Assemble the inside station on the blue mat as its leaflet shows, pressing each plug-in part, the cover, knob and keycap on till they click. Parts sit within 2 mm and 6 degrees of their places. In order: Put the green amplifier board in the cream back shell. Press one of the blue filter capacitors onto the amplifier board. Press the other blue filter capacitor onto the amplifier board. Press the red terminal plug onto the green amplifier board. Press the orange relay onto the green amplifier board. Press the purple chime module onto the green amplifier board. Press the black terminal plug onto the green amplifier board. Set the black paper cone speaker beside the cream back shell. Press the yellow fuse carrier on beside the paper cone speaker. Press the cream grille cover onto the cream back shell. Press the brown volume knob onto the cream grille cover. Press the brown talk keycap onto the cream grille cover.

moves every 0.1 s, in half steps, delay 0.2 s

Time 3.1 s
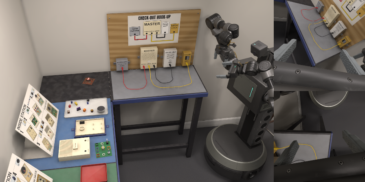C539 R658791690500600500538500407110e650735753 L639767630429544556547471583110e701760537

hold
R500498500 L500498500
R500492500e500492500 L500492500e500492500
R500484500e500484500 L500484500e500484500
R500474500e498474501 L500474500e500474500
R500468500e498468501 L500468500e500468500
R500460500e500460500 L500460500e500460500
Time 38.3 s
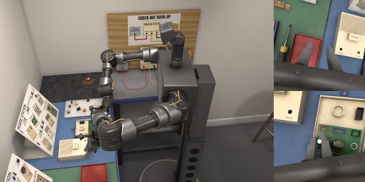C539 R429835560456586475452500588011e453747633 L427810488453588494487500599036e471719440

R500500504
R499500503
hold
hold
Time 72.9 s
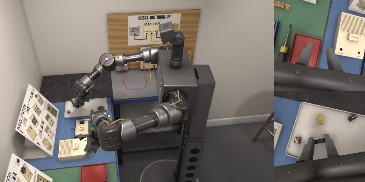C539 R392833616469585542581500559027e452742620 L426810488453588494487500599036e471719440

R533492445499462498500
R532498444499460498500
R532502444499460498500
R533500443500460500500
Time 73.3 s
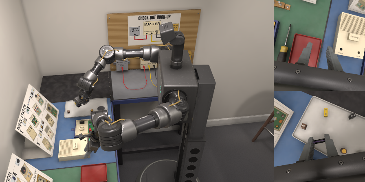C539 R398825605460585533563500577027e451732626 L427810488453588494487500599036e471719440

R535500442500460500500
R534500440500460500500
R534500440500460500500
R535500442500460500500
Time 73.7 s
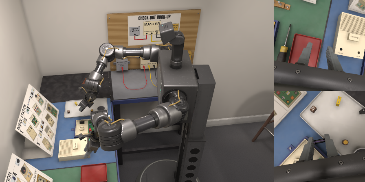C539 R404825595453585522543500590027e451730626 L427810488453588494487500599036e471719440

R535500442499460498500e501484495
R535500442499460498500e501486495
R535504442500460500500
R536514443500460500500
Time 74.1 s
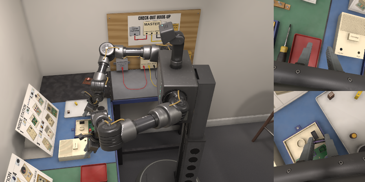C539 R411825581448585507512500599027e452727625 L427810488453588494487500599036e471719440

R529532455500468500500
R517554474497482499500
R505554490
R502532499500498500500
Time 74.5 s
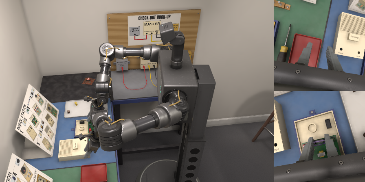C539 R417828572448585495490499599027e452729624 L427810488453588494487500599036e471719440

hold
hold
hold
R499504503
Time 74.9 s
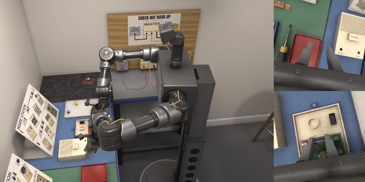C539 R418835570449585493486500599027e451735623 L427810488453588494487500599036e471719440

R499508503
R499512503
R500512500
R502512499
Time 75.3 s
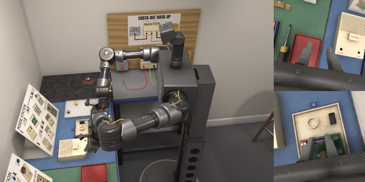C539 R418836571449586493486500599027e452736623 L427810488453588494487500599036e471719440

R502510499
R502510499
hold
hold
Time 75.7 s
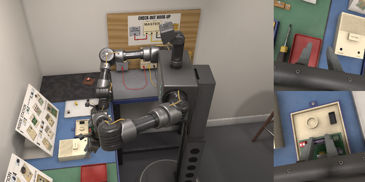C539 R418837571448585494487499599027e452737623 L427810488453588494487500599036e471719440

R502506499
R502502496
R503502498
hold
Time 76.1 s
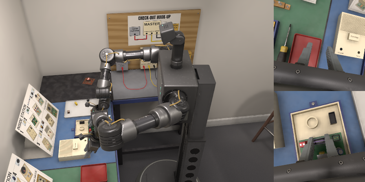C539 R418837570448585494486499599027e452737623 L427810488453588494487500599036e471719440

R502500503
R500500504
R498502504
R497502502
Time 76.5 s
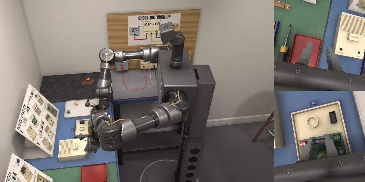C539 R418837570448585493486500599027e452737623 L427810488453588494487500599036e471719440

R497502499
R496502498
R499506498
R500506500
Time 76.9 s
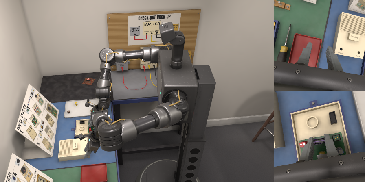C539 R418837571449586493486500599027e452737623 L427810488453588494487500599036e471719440

hold
R501502502
hold
hold
R500508500
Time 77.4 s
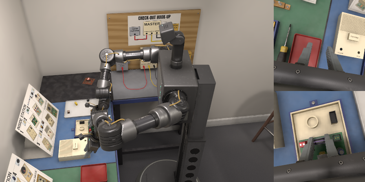C539 R418838570448585493486500599027e452738623 L427810488453588494487500599036e471719440

R500516500
R500520500e501526509
R500524500499500498500e503532512
Re502524508
hold
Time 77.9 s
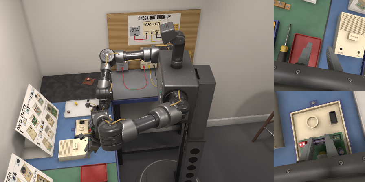C539 R418838570448585493487500599027e452740624 L427810488453588494487500599036e471719440

R500514500
R500504500
R500498500
R500494500
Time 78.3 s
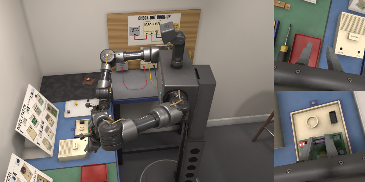C539 R418838570448585493487500599027e452740625 L427810488453588494487500599036e471719440

R501492502
hold
hold
hold
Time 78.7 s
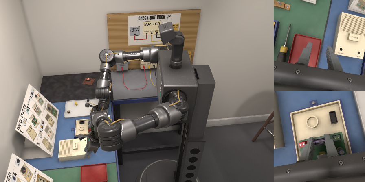C539 R418838570449585493487500599027e452740625 L427810488453588494487500599036e471719440

R500504500
R500506500500500500510
R500504500500500500508
hold
